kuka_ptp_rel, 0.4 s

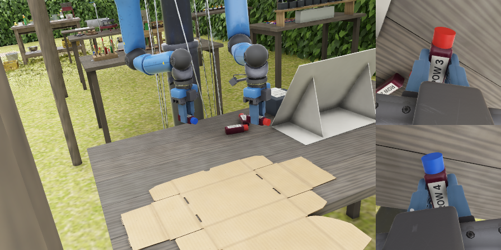R joints -26 -9 111 -1 -102 -5, 347 -86 74, 1 -1 -100, 52 -85 1, 26. L joints -11 9 92 0 -100 44, 485 139 77, 0 0 -100, 55 -84 0, 26. Torso joints 768. Base. Camera 1499 -285 536, -91 16 -39, 21 97 -11

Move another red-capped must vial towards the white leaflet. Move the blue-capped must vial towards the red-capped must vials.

R: PTP_REL {A1 -17.22, A2 4.12, A3 -3.50, A4 0.01, A5 -0.56, A6 18.48}
R: GRIP(22.6)
L: PTP_REL {A1 0.03, A2 -0.14, A3 0.26, A4 0.01, A5 -0.06, A6 -0.03}
L: GRIP(22.9)
